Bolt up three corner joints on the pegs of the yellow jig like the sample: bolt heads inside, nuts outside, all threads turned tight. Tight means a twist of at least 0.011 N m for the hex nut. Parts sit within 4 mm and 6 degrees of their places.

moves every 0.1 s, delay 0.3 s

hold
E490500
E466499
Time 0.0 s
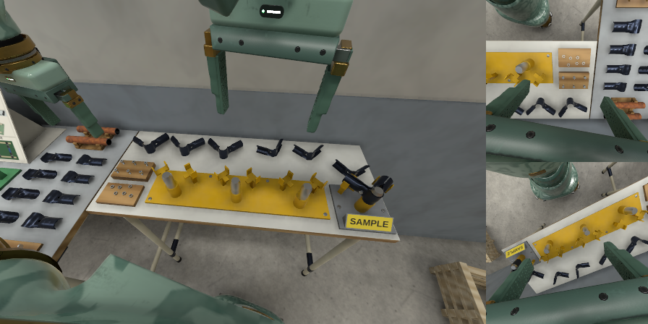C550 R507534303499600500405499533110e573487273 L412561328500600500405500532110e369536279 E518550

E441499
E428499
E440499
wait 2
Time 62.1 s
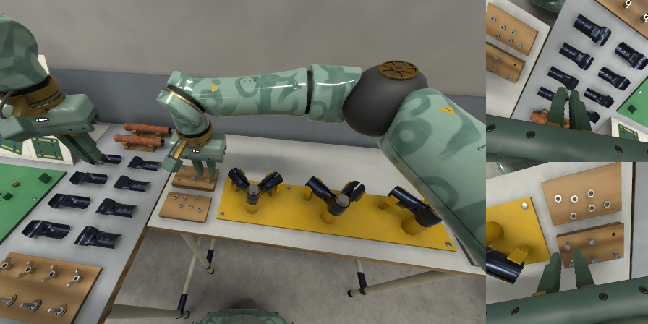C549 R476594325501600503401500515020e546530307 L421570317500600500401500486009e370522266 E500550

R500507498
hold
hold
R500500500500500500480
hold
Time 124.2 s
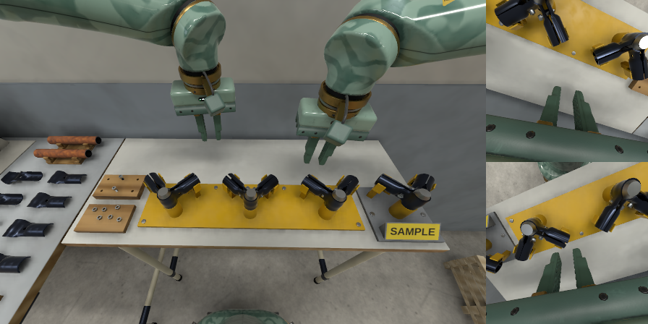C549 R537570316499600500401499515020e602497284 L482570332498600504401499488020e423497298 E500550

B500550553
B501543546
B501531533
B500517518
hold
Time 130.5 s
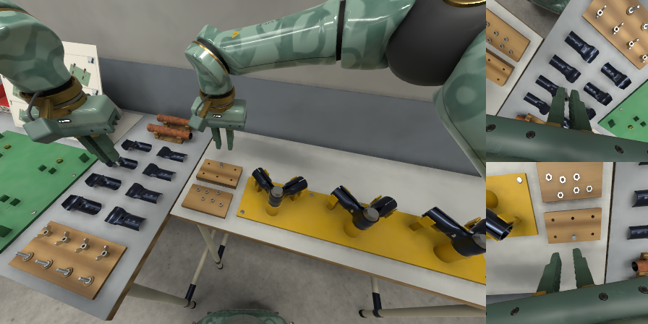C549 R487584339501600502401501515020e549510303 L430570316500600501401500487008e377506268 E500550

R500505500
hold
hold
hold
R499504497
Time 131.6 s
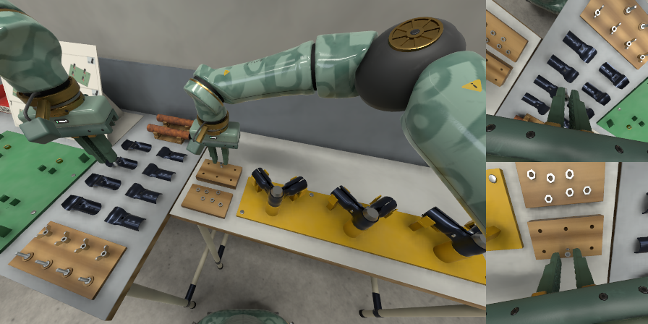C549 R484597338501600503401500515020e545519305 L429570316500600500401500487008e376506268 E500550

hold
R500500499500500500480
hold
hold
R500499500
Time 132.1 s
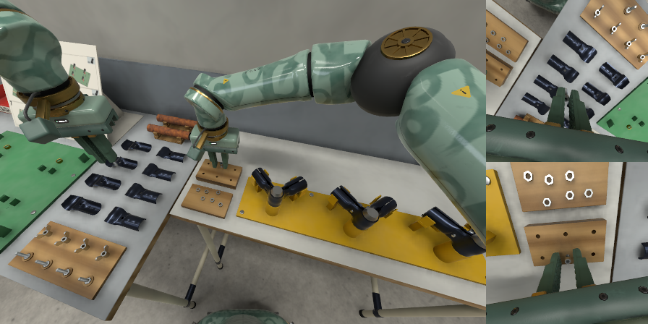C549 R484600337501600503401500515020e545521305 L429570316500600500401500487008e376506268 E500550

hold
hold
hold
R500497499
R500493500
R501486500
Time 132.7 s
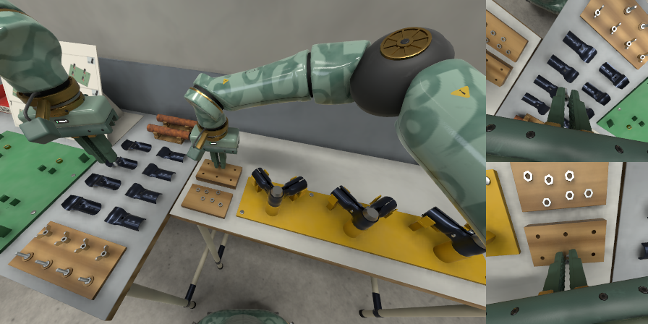C549 R484600337501600503401500515008e544521305 L429570316500600500401500487008e376506268 E500550

R501480500
R500471500
R500462500
R500456500
R500455499
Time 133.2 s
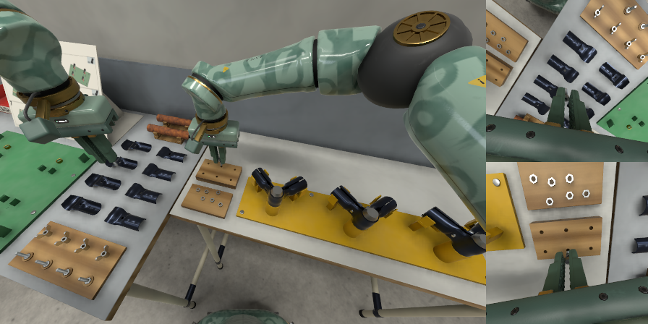C549 R484593337501600503401500515009e545518305 L429570316500600500401500487008e376506267 E500550

R500464500
R500476500
R500488499
hold
hold
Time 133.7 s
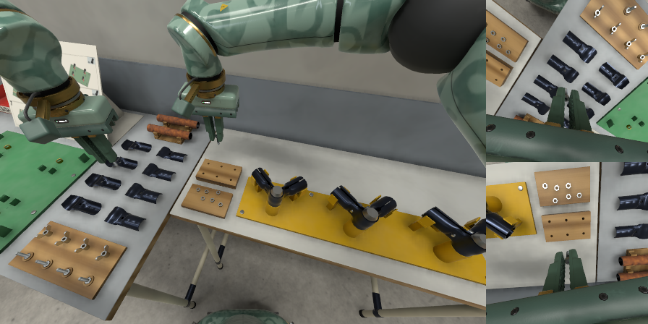C549 R484572337500600503401500515009e546506302 L429570316500600500401500487008e376506268 E500550

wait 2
B500500499
B501502490
B503506473
B506510456
B507512445
B508514439
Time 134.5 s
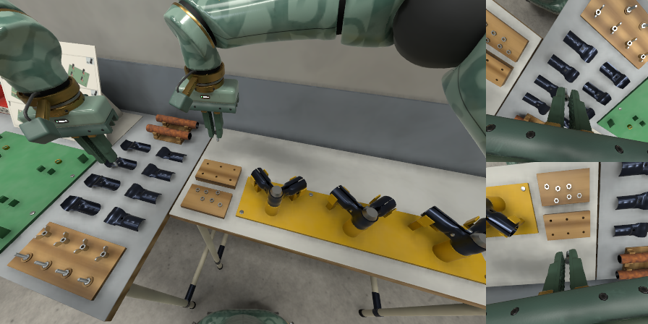C549 R484570337500600503401500515009e546505301 L429570316500600500401500487008e376506268 E500550

B508513440
B507511448
B505508463
B502504481
R500499499
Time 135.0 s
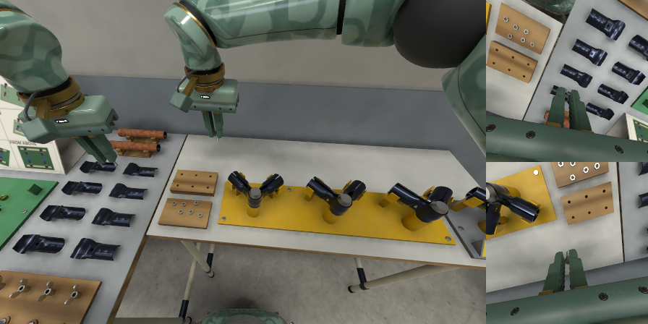C549 R484570337500600503401500515009e546505301 L430570316500600500401500487008e376506268 E500550

hold
hold
hold
R504499495496504499500 L503499498496496501500
R509499490490509497500 L506499495491492503500
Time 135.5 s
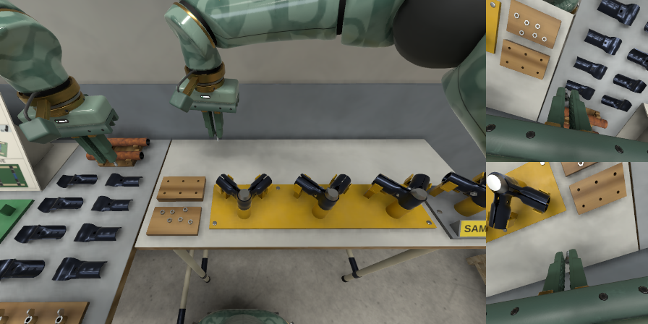C549 R484570337500600503401500515009e546505301 L429570316500600500401500487008e376506268 E500550

R515499483482516495500 L511499493485487505500
R519499477476522493500 L514499492479481506500
R522498474472526491500 L517498490475477507500
R523496472470527491500 L519498489473476508500
R522495471470527491500 L521497489473476508500e526511530
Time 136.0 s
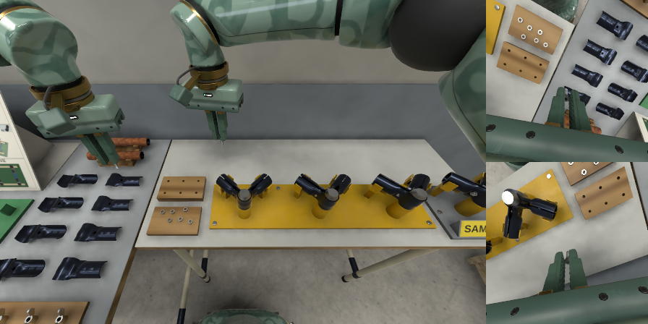C549 R487570333504599488404507527009e546506301 L432570314496599487403493476008e381503273 E500550

R521494472470527491500 L522496489473475508500e521517526
R520494473469528491500 L521496489472475508500
R520493473469528491500 L522495490472475508500
R520493474469528491500 L523495491472475508500
R519493476469527491500e547518500 L523494492473475508500
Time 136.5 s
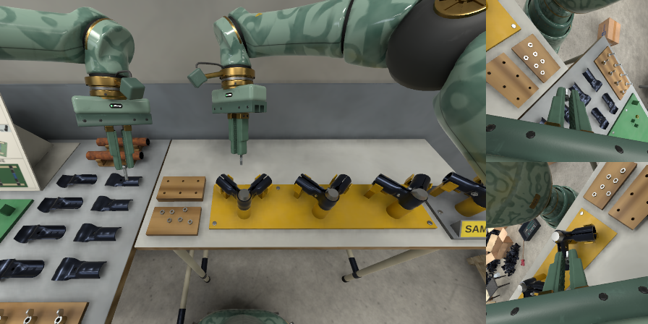C549 R499568319498578437430544556009e552513304 L442569309500580440425460447008e396506289 E500550

R518493477469527491500e551516495 L524494493473475508500e498528507
R517493478470527491500e554514490 L524494494473475508500e492530503
R517493480470527491500e555512485 L523495495472475508500e489526499
R515494484471526491500e551510482 L523495497473475508500
R507500495476522493500e533510487 L522495497475476507500e482520491
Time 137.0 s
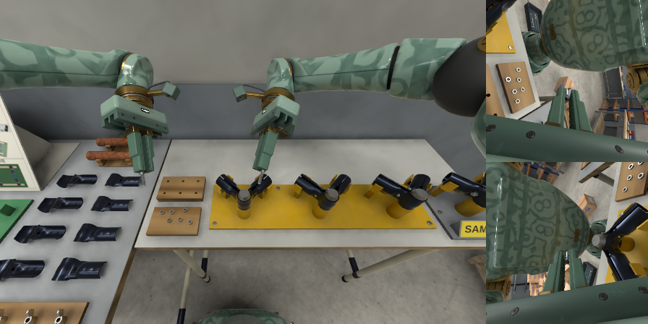C549 R509565306467535413468583546009e575523305 L455566304526542413461422451008e401517297 E500550

R497507509482516495500 L520496498477478507500e481517489
R485515526490509497500 L514497500482483505500
R478520536496504499500 L509499500489489503500
R477523534 L505500500495494502500
R480524527 L502499499
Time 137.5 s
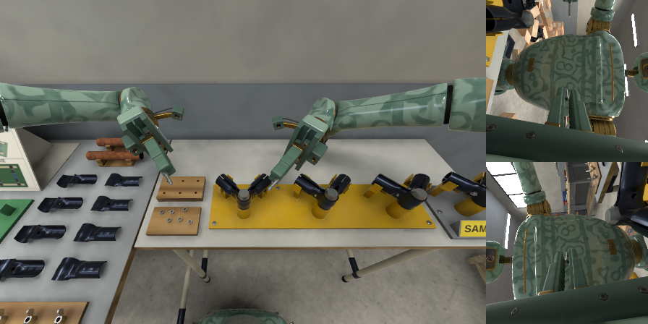C549 R513565302433502425493599509009e595529299 L467564303560506421490402485008e394529294 E500550

R486524518
R491523509
R494517504
R496511502
R499505501
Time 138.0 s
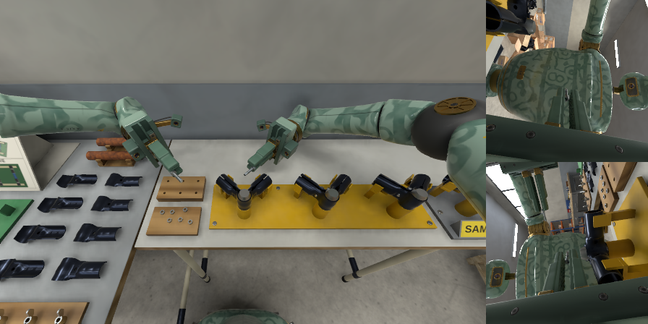C549 R504577318431499428494600505009e578543305 L470563303568500427494400494008e392530293 E500550

hold
hold
R500504499e496499500
R500509498
R500512497501499499500
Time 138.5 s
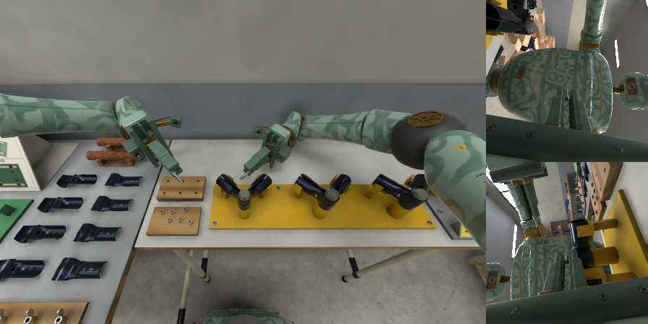C549 R502582320431500428494600506009e573548305 L470563303568500427494400494008e392530293 E500550

R501513496
R500510496
R500506497
R500502498
hold
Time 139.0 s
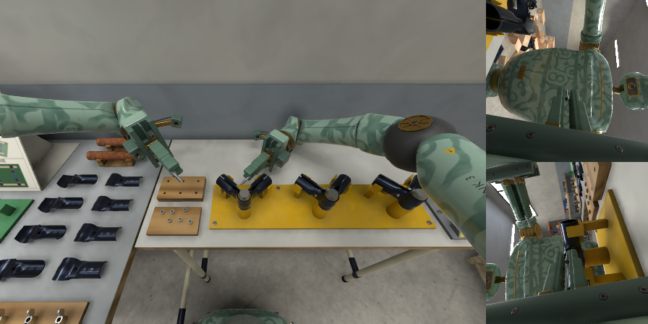C549 R502587319431501427494600507009e571550305 L470564303568500427494400494008e392530293 E500550

hold
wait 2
R499499499
R498499498
R498499497
R498499496
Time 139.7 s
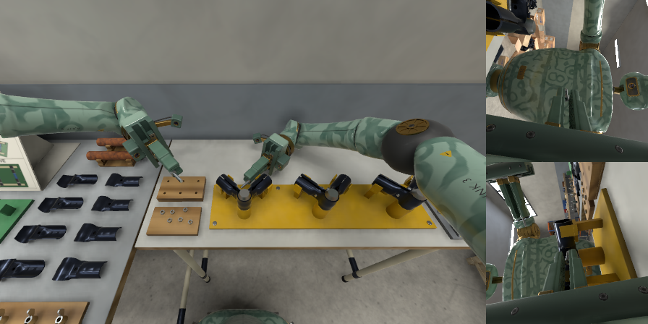C549 R502589318431501427494600507009e571551305 L470564303568500427494400494008e392530293 E500550

R497499496
R496499496
R496500495
R496500495
R501499500
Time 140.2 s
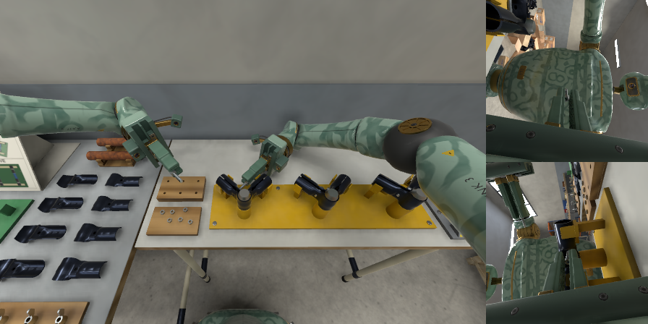C549 R501589317431501427494600507009e572551305 L470564303568500427494400494008e392530293 E500550

hold
hold
hold
hold
hold
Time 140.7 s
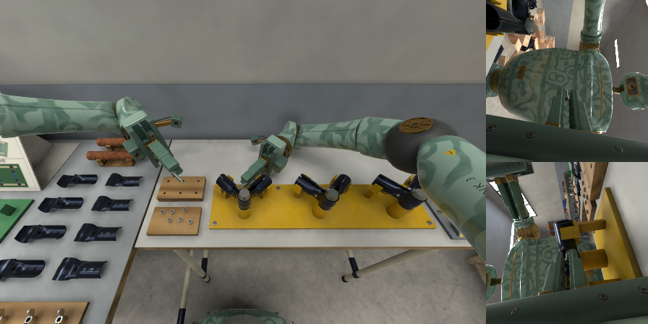C549 R500589316431501427494600507009e572550305 L470564303568500427494400494008e392530293 E500550

hold
R500500499500500501500
R499500498
R497500497
R497500496
R497500495
R497499496
R497499496
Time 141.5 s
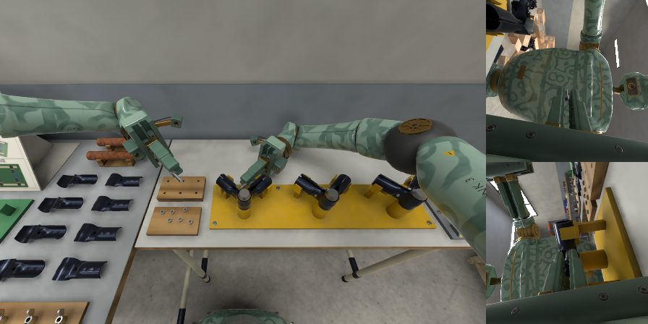C549 R500589316431500427494600506009e572551305 L470564303568500427494400494008e392530293 E500550

R497499496
R497499496
R497500497
R498500498
R498499498
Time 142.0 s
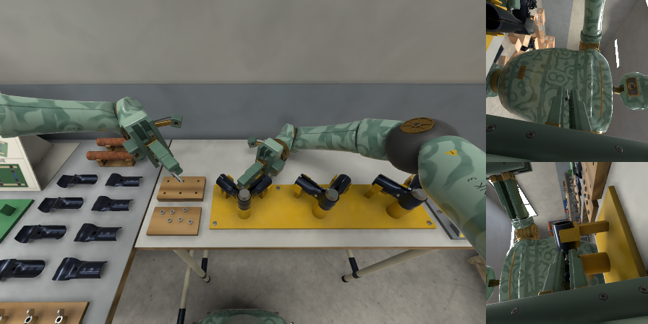C549 R498589314431500427494600506009e573550305 L470564303568500427494400494008e392530293 E500550

hold
R499499498
hold
hold
R499499498500499500510
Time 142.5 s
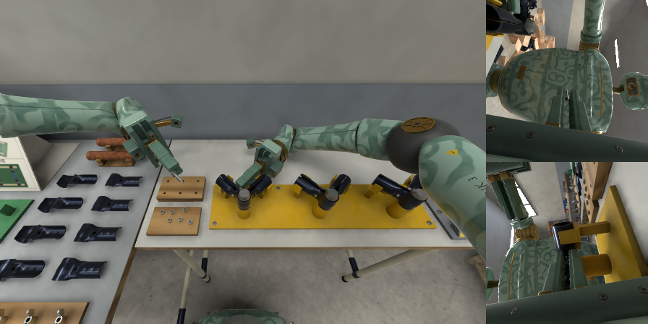C549 R497589313431500427494600507009e573550305 L470564303568500427494400494008e392530293 E500550

R499499498500499500507
hold
hold
R502500501
R506500506
R508499508
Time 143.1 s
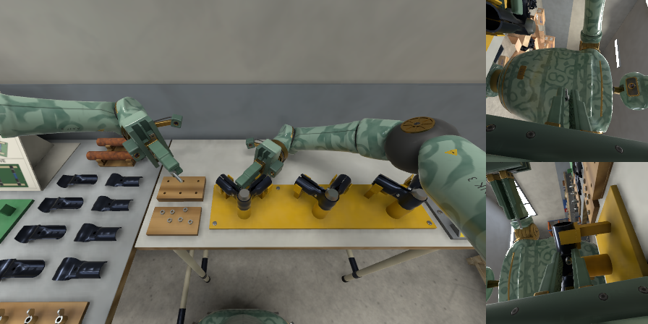C549 R497589313432501427494600507016e573550305 L470564303568500427494400494008e392530293 E500550

R506499505
R503496502
R500492500
R498492498
R496495495
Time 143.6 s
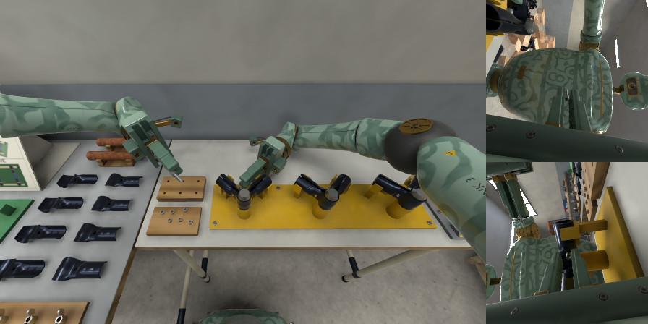C549 R500589315432500427494600506016e572551305 L470564303568500427494400494008e392530293 E500550

R495498494
R496499495
R498500497
hold
R501499501
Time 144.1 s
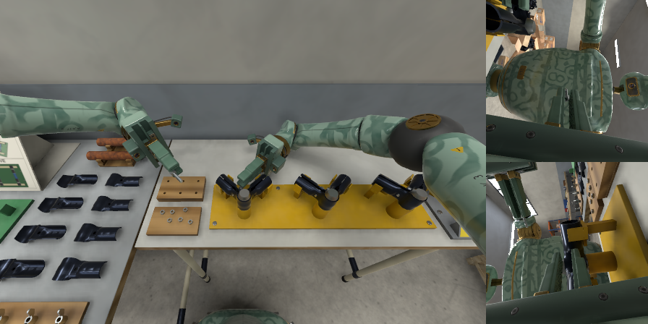C549 R498586314432500427494600506016e574549305 L470564303568500427494400494008e392530293 E500550

R504497504
R505494505
R503490504501501499500
R501486499503500496500e506479502
R501481494508500492500 L502500500
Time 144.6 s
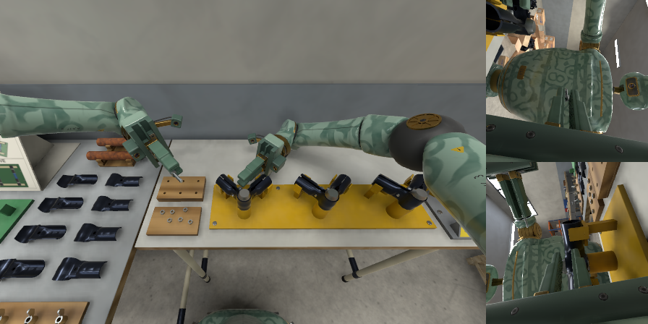C549 R499586315432500427494600506016e574549305 L470564303568500427494400494008e392530293 E500550

R502478490514500488500 L510503504
R505479487518499484500 L525508510
R512485489521497482500e518451491 L537513516
R521491496525495481500 L545517520
R529495501528493481500e513454485 L547519521
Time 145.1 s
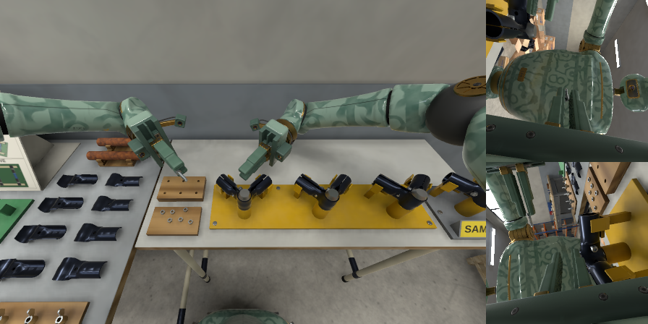C549 R500577312433521429508597521016e579534306 L473565305568500427494400494008e394530294 E500550

R535497504530492480500e512455482 L542520519
R537498506531491480500e511459480 L533521516
R538498508531491480500e509461478 L520523510
R538497509531491479500e508464477 L510523507
R537495510531491480500e507468477 L505518505
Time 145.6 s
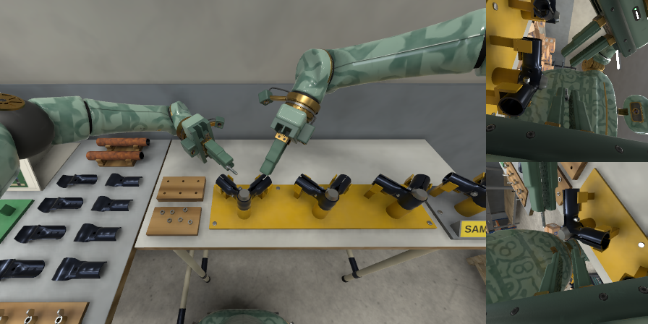C549 R513573311457573448534567566016e588508298 L495574315568500426494400494008e415540305 E500550

R533495508527491482500e507477480 L503512502
R526495507521493486500e506487486
R516497505513496490500e504494493
R507498502
R502499500501500498500
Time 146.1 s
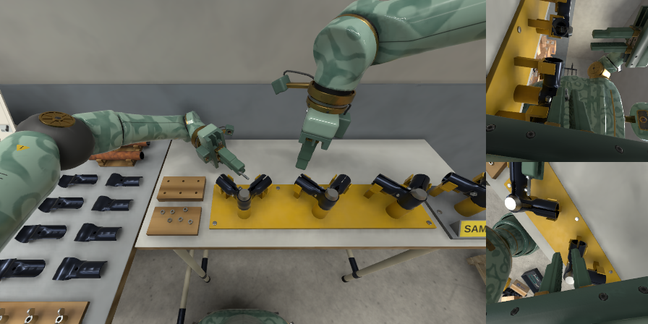C549 R532571316493599492536510593016e593491286 L500583318568500427494400494008e425548306 E500550

hold
R500500499500500500500
hold
hold
hold
hold
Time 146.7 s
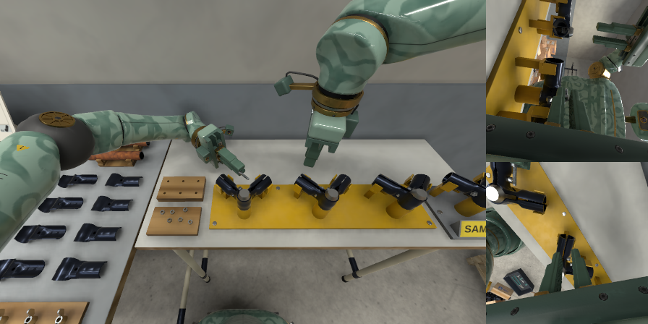C549 R535570317500600500535500594016e594489284 L500584318568500427494400494008e425548306 E500550

R500500499
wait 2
L499504499
L498509497
L498513496
L498514495500501500500
L499511495
L500506496
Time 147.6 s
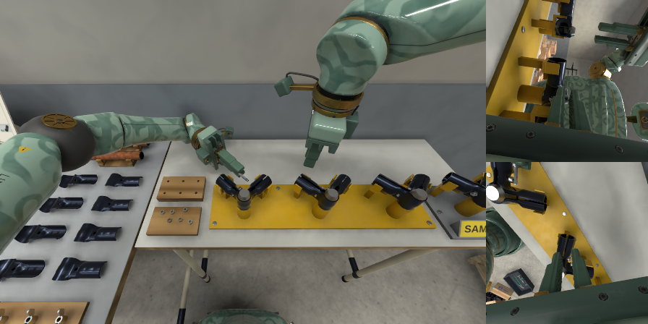C549 R535571317499600500535501594016e594489284 L500585317568500427494400494008e425549306 E500550

hold
hold
hold
hold
hold
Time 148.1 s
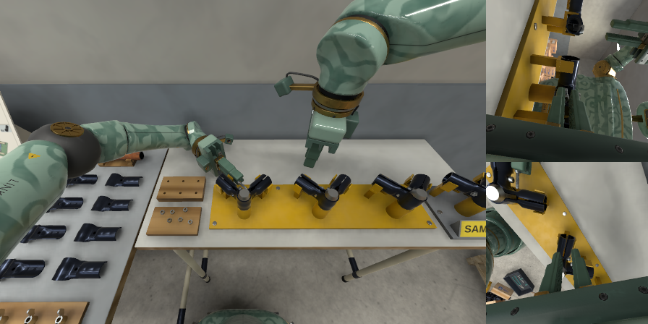C549 R535571317499600500535501594016e594489284 L499590316568500426494400494008e426552305 E500550

L500499499
L501499497
L503499496
L503500496
L503500496
L504500496
L504499496e501497501
L504499496e501497501
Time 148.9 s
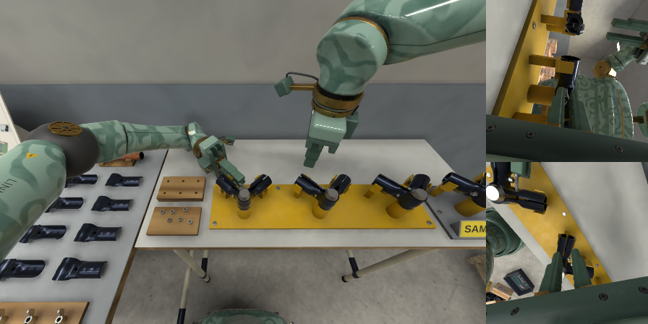C549 R535571317499600500535501594016e594489284 L500590314568500426494400494008e425552305 E500550

L504499496e501498501
L504500496
L504500497
L504500496
L504499496
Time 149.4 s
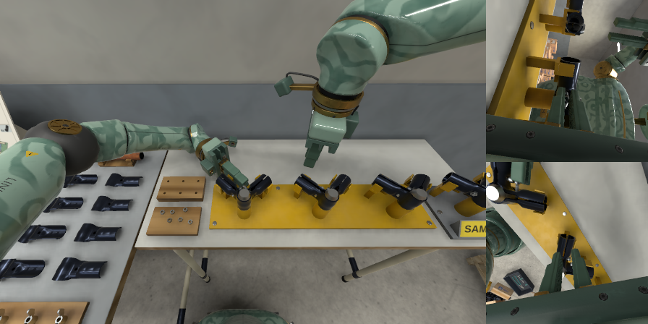C549 R535571317499600500535501594016e594489284 L502590312568500426494400494008e426551306 E500550

L503499497
L502499497
L502500497
L502500497
L500499499
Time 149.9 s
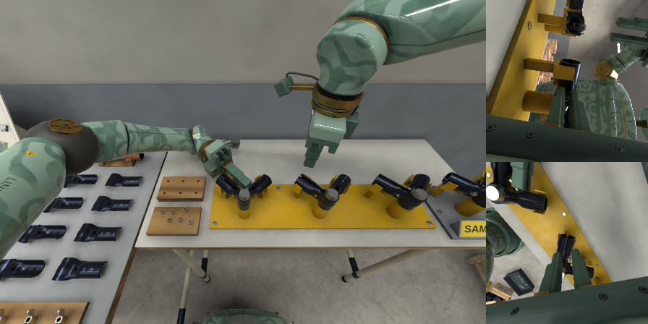C549 R535571317499600500535501594016e594489284 L504590311568500426494400494008e426551306 E500550

hold
hold
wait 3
L500500499500500500510
L500500499500500500507
hold
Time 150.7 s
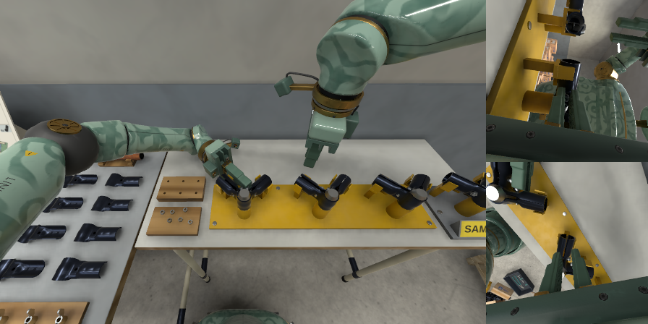C549 R535571317499600500535501594016e594489284 L504590311568500426494400494008e426551306 E500550

hold
L498500501
L494500505499500500500
L493499506
L495498504
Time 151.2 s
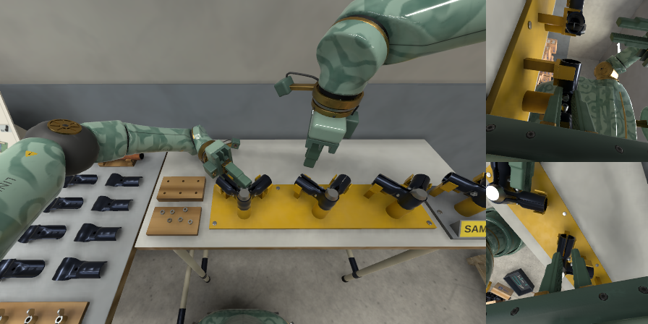C549 R535571317499600500535501594016e594489284 L504590311568500426494400494015e426551306 E500550

L498495501
L500492499
L502492497
L504495496
L505498495
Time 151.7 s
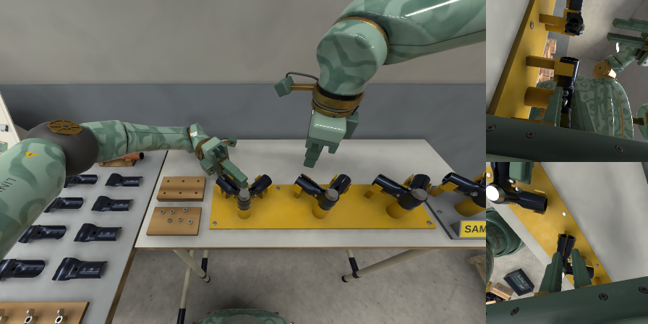C549 R535571317499600500535501594016e594489284 L502590313568500426494400495015e425551306 E500550

L504500496
L502500497
hold
L498498501
L496497505
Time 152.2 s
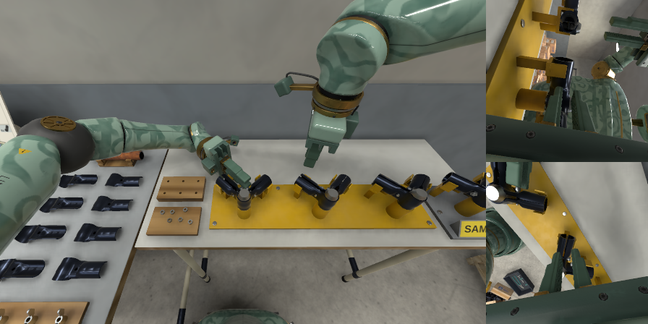C549 R535571317499600500535501594016e594489284 L504588311568500426494400495015e425550306 E500550

L495493506
L497489503502500501500
L499484497505500505500
L500479491510500510500
L497477488516501514500e482446498
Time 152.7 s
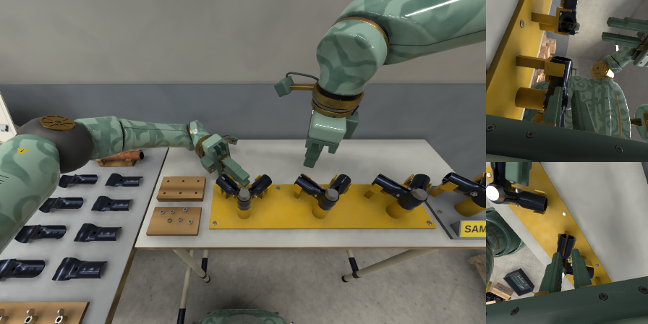C549 R535571317499600500535501594016e594489284 L503586313568500426494400495015e424549306 E500550

L493479488521503516500
L485485493525508516500
L474492501529513514500
L466496508532518513500
L462498512533520512500
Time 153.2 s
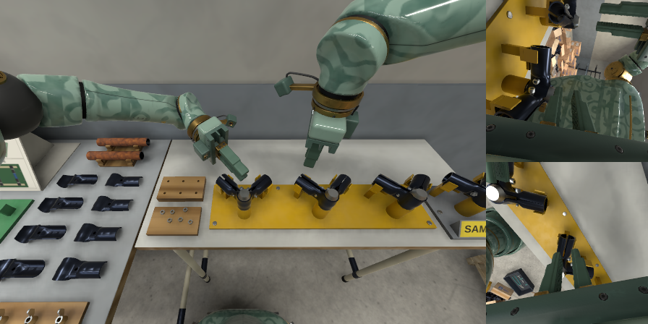C549 R535571317499600499535501594016e594490284 L501576309564530429512405472015e417527305 E500550

L462498513533521512500e495465485
L461497515534521513500e493464481
L461495516534521513500e491465478
L462495516534520512500e486472477
L467494516530518511500e486478478
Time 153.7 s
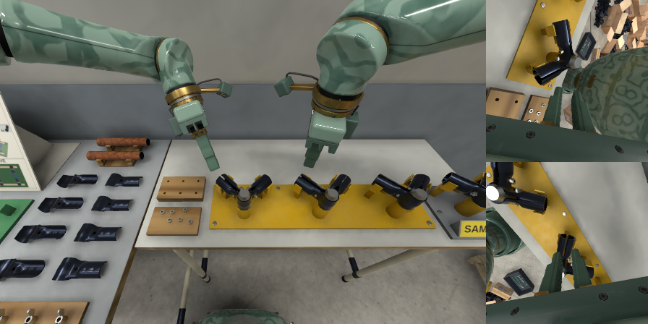C549 R535571317499600499535501594016e594490284 L483574313531579447514441420015e414504298 E500550

L475495512523514509500e489485483
L485497508514509506500e492493490
L493498504506504503500e495498496
hold
hold
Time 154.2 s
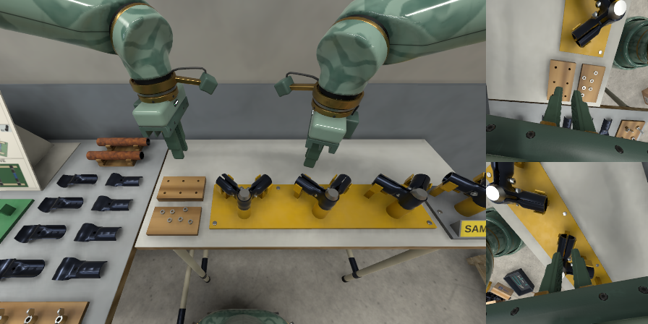C549 R535571316499600499535501594016e594489284 L466571321503600494489494401015e407490287 E500550

hold
L500500499
R500500499
Re499497501 Le502496501
R500500500e498495502 Le502494501
Re497493502 L500500499e503493502
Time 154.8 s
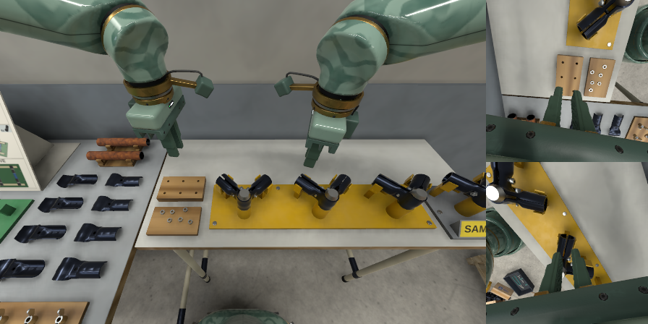C549 R535571317499600500535501594016e594489284 L464571322500600499486499401015e406490286 E500550

R500501499e497493502 L500502499e503493503
R500501499e497492503 Le503492502
Re496491503 Le503491503
Re496490503 Le504491503
Re495490503 Le504490503
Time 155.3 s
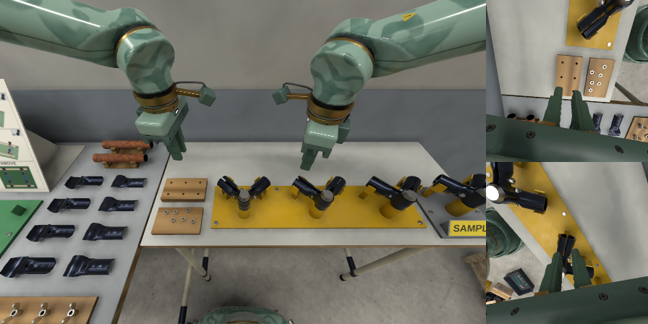C549 R535577319500600500535501594016e593493288 L464577325500600499486499401015e407493289 E500550

R500500499e495490503 L500500500e504490502
Re495490503 Le504490502
Re496491503 Le504491502
Re496491502 L500499500e504491502
Re496492502 Le504492502
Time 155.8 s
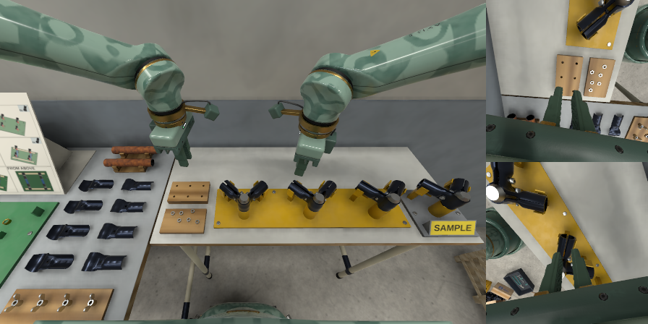C549 R535589324500600499535501594016e591499294 L464589329500600499485499401015e409499295 E500550

R500499499e496492502 Le504492502
Re496492502 L500499499e504492502
R500499499e497493502 Le503493502
Re499495501
L500499500
